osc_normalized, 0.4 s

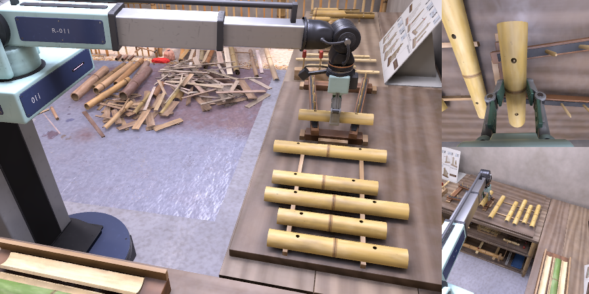R 903 184 89, 0 0 -100, -1 100 0, 41. Camera 889 -838 670, -25 79 -56, 96 26 -6

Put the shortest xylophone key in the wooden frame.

[0.000, 0.000, -0.066, 0.000, 0.000, 0.000, 0.98]
